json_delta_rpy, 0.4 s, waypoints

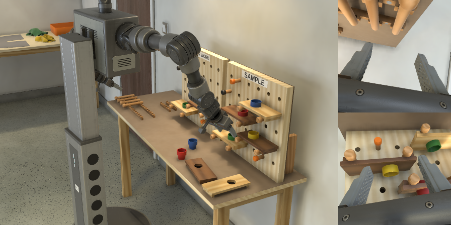R 331 -589 256, 63 11 -77, -18 98 0, 70. L 418 637 104, 80 -11 -59, 14 99 0, 66. Base. Camera -868 -1923 1076, 51 77 -38, 83 -56 -1

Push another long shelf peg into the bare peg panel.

{"right": {"position": {"x": 0.3, "y": 0.3, "z": 0.0}}, "left": {"position": {"x": 0.7, "y": 1.0, "z": -9.6}, "rotation": {"roll": 0.2, "pitch": 2.3, "yaw": 0.0}, "grip": 0.34}, "base": {"forward": 0.2, "left": 0.0, "turn_left": 0.0}}
